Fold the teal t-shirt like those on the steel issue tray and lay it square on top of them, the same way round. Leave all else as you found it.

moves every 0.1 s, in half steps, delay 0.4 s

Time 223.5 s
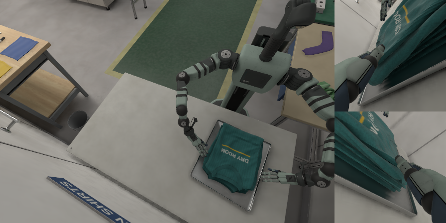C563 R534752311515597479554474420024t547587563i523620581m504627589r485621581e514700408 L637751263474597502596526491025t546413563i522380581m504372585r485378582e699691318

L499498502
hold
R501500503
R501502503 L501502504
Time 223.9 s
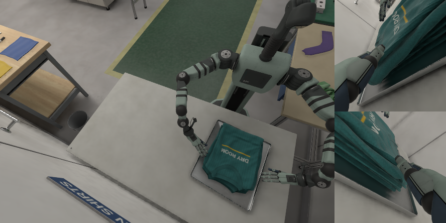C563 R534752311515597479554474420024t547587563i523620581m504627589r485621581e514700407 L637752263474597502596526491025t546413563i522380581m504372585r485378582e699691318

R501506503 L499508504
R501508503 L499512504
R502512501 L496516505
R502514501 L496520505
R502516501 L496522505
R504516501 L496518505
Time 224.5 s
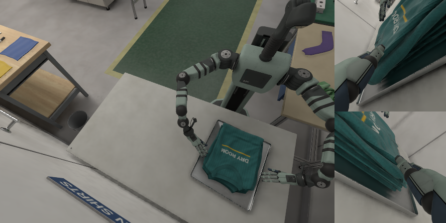C563 R534753311515597479554474420024t547587563i523620581m504627589r485621581e514700407 L637753263474597502596526491025t546413563i522380581m504372585r485378582e699692317

R504514501 L493516508
R506512500 L487510512
R509510499 L483506513
R511508498 L481502512
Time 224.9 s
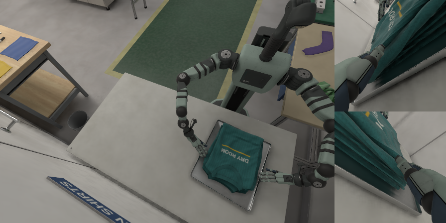C563 R534757310515597479554474420024t547587563i523620581m504627589r485621581e515702407 L636758263474597502596526491025t546413563i522380581m504372585r485378582e698695317

R514504496 L480500514
R516502497m500503496 L480500516
R516502497m500503496 L478500515
R517502495m501503495 L478500514e490508499
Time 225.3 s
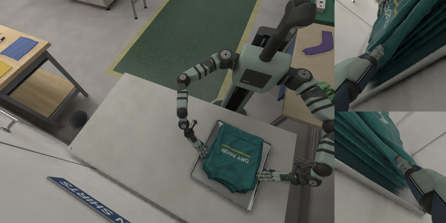C563 R536759310515597478554474420024t547587563i523620581m504627589r485621581e515703406 L633760265474597502596526491025t546413563i522380581m504372585r485378582e698696317

R515500495m501503495 L478502514m501501502e489508500
R514500496m501503495 L483502513e492506499
R511498498m501503495 L488500511e491506497
R509498499m500503494 L491500507
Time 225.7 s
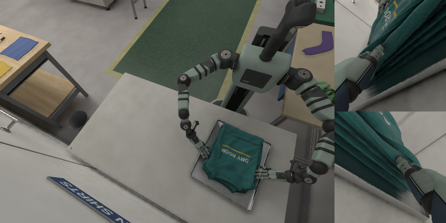C563 R539760309515596478554474420024t547587563i522620581m503628587r485621581e516704405 L628760267474596502596526491025t546413563i522379581m503371584r485378582e698697318

Rm500503494 L494500506m500502502
Rm500502497 Li501500500
Rm500501499 Lm501502502
hold
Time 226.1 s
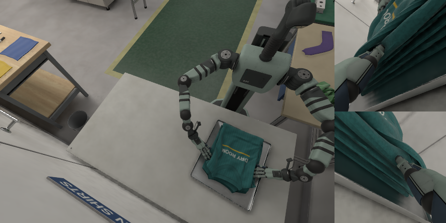C563 R541760308515596478554474420025t547587563i522620581m504629586r485621581e517704404 L625760269474596502596527491026t546413563i522379581m504370585r485378582e698698318

Rm500501499
Lm501501503
hold
hold
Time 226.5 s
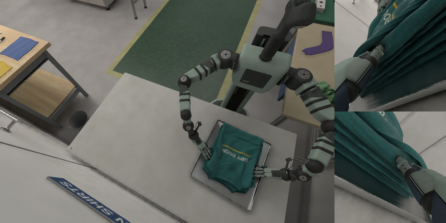C563 R542760307515596478554474420025t547587563i522620581m504630585r485621581e517704404 L624760270473596502596527491025t546413563i522379581m503371585r485378582e698698318

R499496502
R497490503
R494484506
R489482507 Lm501502503
R481484510
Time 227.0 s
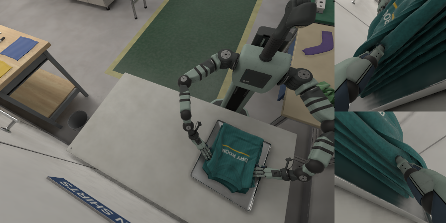C563 R542760307515597478554474420026t547587563i522620581m504631584r485621581e517704404 L624760270473596502596527491026t546413563i523379581m504371585r485378582e698698318

R476488513e497496508 Li500501501
R472490513e498502506
R474488514 Lm501502502
R481482512500502500500
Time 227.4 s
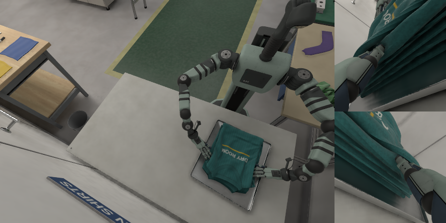C563 R540757308515597478554474420026t547587563i523620581m504631584r485621581e516702405 L624760270473596502596527491026t546413563i523379581m504371585r485378582e698698318

R486476510
R490474509500504500500 Lm501502501
R495478507500504500500
R498484506
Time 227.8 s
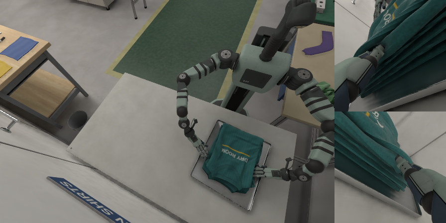C563 R534755311515597478554474420026t547587563i523620581m504631584r485621581e514701408 L624760270473596502596527491025t546413563i522380582m504371586r485378582e698698318

R499488504500502500500 L501502503m501502502
R501494503 Li501500500
Lm501502503
hold
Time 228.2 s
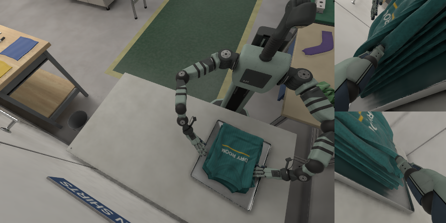C563 R532750312514597478552474419026t547587563i523620581m504631584r485621581e513699410 L624760270473596502596527491025t546413563i522380582m504371585r485378582e698698318

hold
hold
hold
R504496499
R509492499 Lm501503503
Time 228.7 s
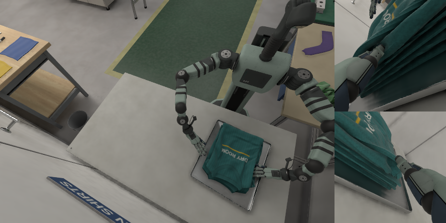C563 R532749312514597478552474418026t547587563i523620581m504631584r485621581e513699410 L624760270473596502596527491025t546413563i523380581m504371585r485378582e698698318

R517488495
R525482494
R536476489500502500500 Li500499500
R543474485
R550476484500502500500 Lm500503504
R555482481500502500500
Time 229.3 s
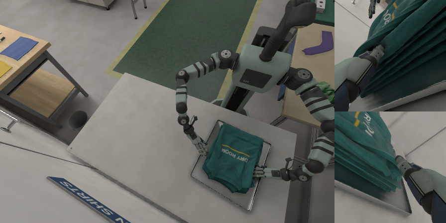C563 R535747311514597478552474418026t547587563i523620581m504631584r485621581e513698409 L624760270473596502596527491025t546413563i523380581m504371585r485378582e698698318

R560492479500502500500e517508470
R563500478500502500500e520512462
R563504478e521510463
R563502478
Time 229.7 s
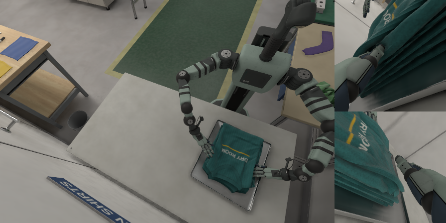C563 R545742308514597478550474417026t547587563i523620581m504631584r485621581e515696405 L624760270473596502596527491026t546413563i523379581m504371585r485378582e698698318

R563500478500502500500
R561500477 Li500501500
R560502479498502499500 Lm501503503
R560504479 Li500501500
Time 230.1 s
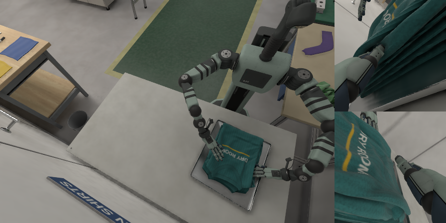C563 R556742303513597478550474417026t547587563i523620581m504631584r485621581e518698399 L624760270473596502596527491026t546413563i523379581m503371586r485378582e698698318

R562504479500502500500e535512459
R559504478
R550516484 Li500500501m501503504
R538528488
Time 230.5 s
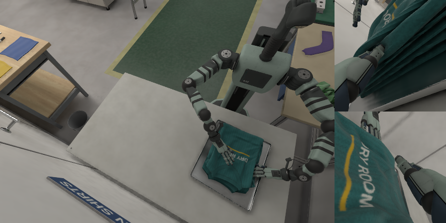C563 R570743297513597478548474416026t547587563i523620581m504631584r485621581e523698392 L624760270473596502596527491025t546413563i522380581m504371586r485378582e698698318

R524542492
R514548496
R507542498 Lm501503503
R504534499
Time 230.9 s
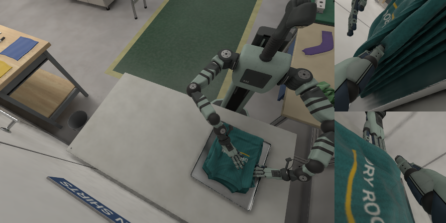C563 R583745292513597478548474416026t547587563i523620581m504631584r485621581e530700384 L624760270473596502596527491025t546413563i522380581m504371585r485378582e698698318

R502522501
R501514503 Lm501503503
hold
hold
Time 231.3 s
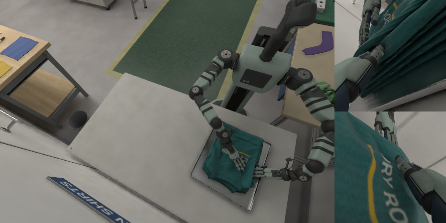C563 R587755290513597478548474416026t547587563i523620581m504631584r485621581e534706382 L624760270473596502596527491025t546413563i522380582m504371586r485378582e698698318

R499500502
Li500500499
hold
L501498503
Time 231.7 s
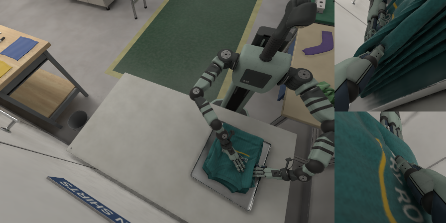C563 R587758290513597478548474416026t547587563i523620581m504631584r485621581e534706382 L624760270473596502596527491025t546413563i522380582m504371585r485378582e698698318

L504492501m501504504
L509486499i500500501
L515482495
L523482489m500501501
L531486485m499498498
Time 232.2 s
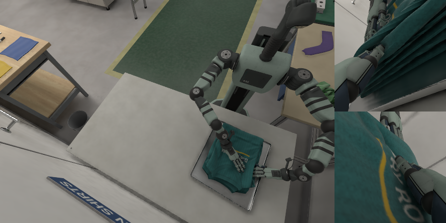C563 R587758290513597478548474416026t547587563i523620581m504631584r485621581e534707382 L624760270473596502596527491025t546413563i522380581m504371586r485378582e698698318

L534490482m499497497
L534490482
L528484487
R499498504 L522476491500498500500
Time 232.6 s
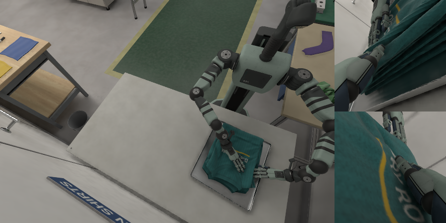C563 R587758290513597478548474416026t547587563i523620581m504631584r485621581e534707382 L628757267474597502596526491024t546413563i522379581m505374589r485378582e699695318

L514470496500496500500
L509468499500494500500
L506476502
L503486503
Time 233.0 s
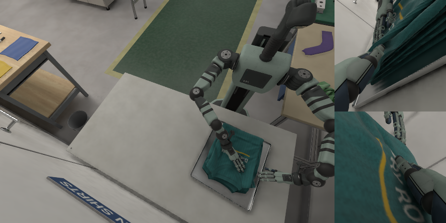C563 R587758290513597478548474416026t547587563i523620581m504631584r485621581e534707382 L635755264474597502596526491025t546413563i522380582m504372586r485378582e699693317

L499494502
hold
hold
hold
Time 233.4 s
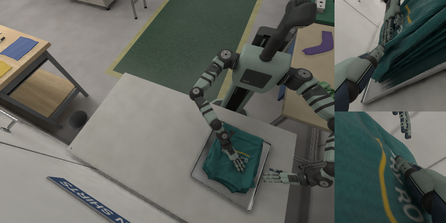C563 R587758290513597478548474416026t547587563i523620581m504631584r485621581e534707382 L637749263474596502596526494025t546413563i522380582m504372586r485378582e701690318

L497498501
L494500498
L490504492
L487508489
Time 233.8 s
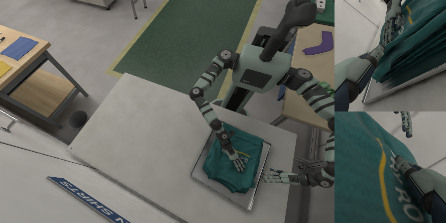C563 R587758290513597478548474416026t547587563i523620581m504631584r485621581e534707382 L637748262474596502596526494025t546413563i522380582m504372586r485378582e701690318

L484510486
L483510481
L482510479
L481512481
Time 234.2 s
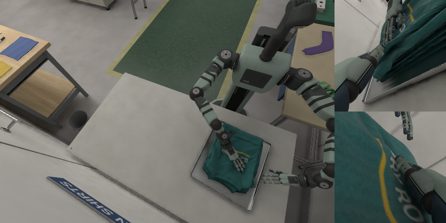C563 R587758290513597478548474416026t547587563i523620581m504631584r485621581e534707382 L636749261474596502596526494025t546413563i522380582m504372586r485378582e699690317

L482516485
L484518490
L488522498
L490526505
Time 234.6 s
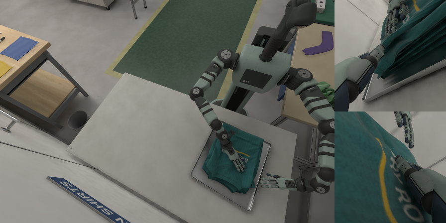C563 R587758290513597478548474416026t547587563i523620581m504631584r485621581e534707382 L632752255474596502596526494025t546413563i522380582m504372586r485378582e686693315

L486524510e477522500
L483518513
L477510517
L474502520
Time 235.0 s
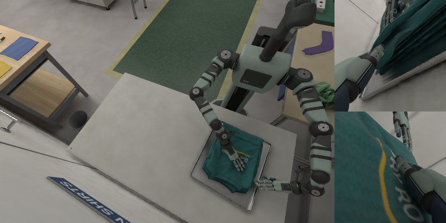C563 R587758290513597478548474416026t547587563i523620581m504631584r485621581e534707382 L629757253474597502596526494025t546413563i522380582m504372586r485378582e680696315

L474500520
L476500519
L484498516m502500500
L490498511m503500500
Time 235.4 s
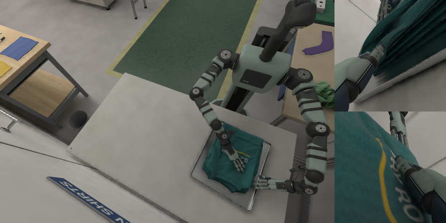C563 R587758290513597478548474416026t547587563i523620581m504631584r485621581e534707382 L625760255474596502596526494025t546413563i522380582m502372586r485378582e679699315

Rr500500501 L493500508
L495498507i501500500
L497494508m504500501
L500490506
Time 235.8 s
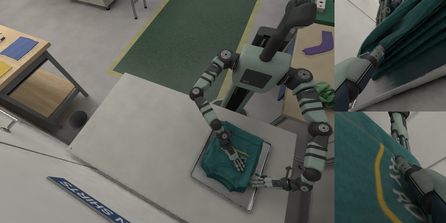C563 R587758290513597478548474416026t547587563i523620581m504631584r485621581e534707382 L621760258473596501596527495025t546413563i522379581m502371585r485378582e681699315

L506484502i501500500
L513478498
L524480492m499501500
L532484488m498500500
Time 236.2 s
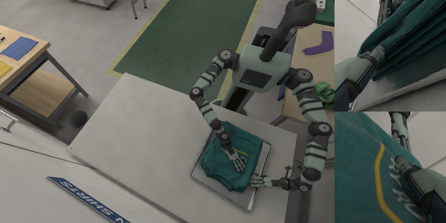C563 R587758290513597478547474416026t547587563i523620581m504631584r485622582e534707382 L621760258473596502596527494026t546413563i522379581m505370585r485378582e681698315

L534484488
L530480492
L523470500
L516464508m500500499
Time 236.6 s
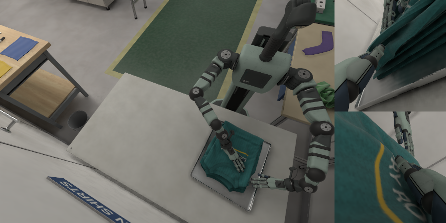C563 R587758290513597478547474416026t547587563i523620581m504631584r485622582e534707382 L624756256474596502596526494025t546413563i523379581m505372586r485378582e682696315

L511462510m500499499e510480501
Rr499500500 L507468509m499500500e506484500
L504476508e502490501
L504486508m500501500e498496499
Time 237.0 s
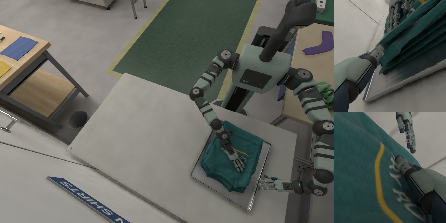C563 R587758290513597478548474416026t547587563i523620581m504631584r485622582e534707382 L631750254474596501596526494025t546413563i523379581m504371586r485378582e685692315

hold
Rr500499500 Lm501500500
L498498506
hold
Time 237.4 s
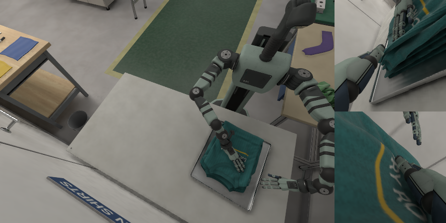C563 R587758290513597478547474416026t547587563i523620581m504631584r485622582e534707382 L632746255474596502596526494025t546413563i523379581m503371586r485378582e687689315

Rr501500500
Lm499500500
hold
hold
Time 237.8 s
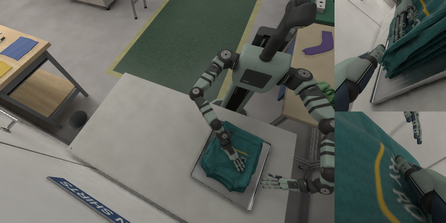C563 R587758290513597478547474416026t547587563i523620581m504631584r485621582e534707382 L632745255474596502596526494025t546413563i523379581m504371586r485378582e687689315

L500498506
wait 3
R499494502r500500501 L498496506500498500500
R499488504500502500500 L497494508
R498478506e501500498 L499490510500494500500
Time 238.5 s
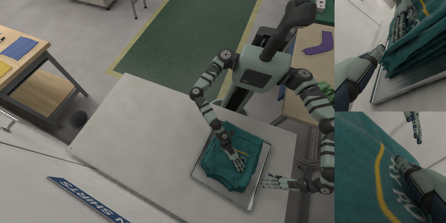C563 R587758290513597478547474416026t547587563i523620581m504631584r485622581e534707382 L632745255474596502596526494025t546413563i523379581m503371586r485378582e688689315

R496470505499502502500 L498484512500492500500
R495462507500502500500 L497482516500490500500
R493454508500504500500r500500499 L494478517500486500500
R487456512500510500500 L491478520501484498500
R481462517502514501500r500500499 L483478524499482497500
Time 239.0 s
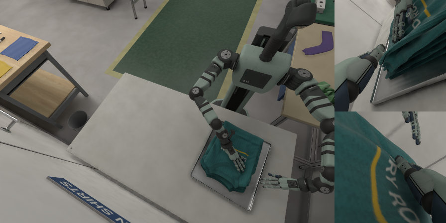C563 R587755291513597478547474415026t547587563i523620581m504631584r485622582e533706382 L632744256474596501596526497025t546413563i523379581m503371586r485378582e692689316

R474470519502518501500 L478480526499480497500
R469478521502520501500 L474484527501478498500
R467482522503520499500 L471486528501478498500
R467482522504522499500 L470486530501478498500
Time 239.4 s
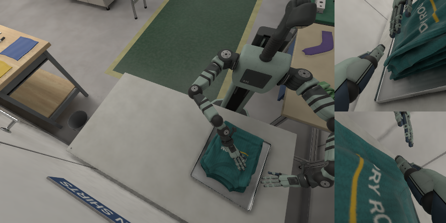C563 R585747292512597477543474414026t547587563i523620581m504631584r485621582e531702383 L631741259474597499596526506025t546413563i523379581m503371586r485378582e699689318

R469484523504522501500e490496511 L470486530501478498500e508508503
R469484523502522501500 L473488529501478498500
R469484523504520501500 L473488529501480498500
R467482522504520501500 L471486528501480498500
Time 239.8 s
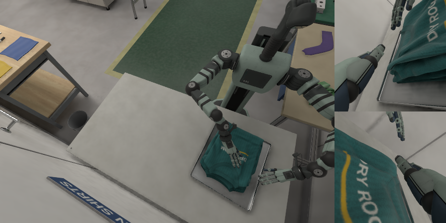C563 R579742296509597477530476408026t547587563i523620581m504631584r485621582e527699387 L626737264477597495595524521025t546413563i523379581m503371586r485378582e706690320

R467484522502522501500 L471488528501478496500
R467484522502522501500 L471488528501478496500
R467484522504522501500 L472488526501480496500
R469482521504520501500 L474488525501482498500i499500500
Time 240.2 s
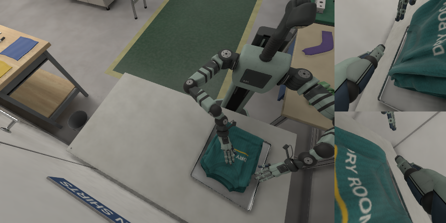C563 R572739300504598479515478404026t547587563i523620581m504631584r485621582e524697390 L620735270479598492590522537025t546413563i523379581m503371586r485378582e708690321

R472484520504520501500e496492501 L479492522501484498500
R474486519502518501500 L483492519501486498500e479498493
R478490515502514501500 L484494516501488498500e477500492
R481490512502512501500 L489496513501492498500e481500493
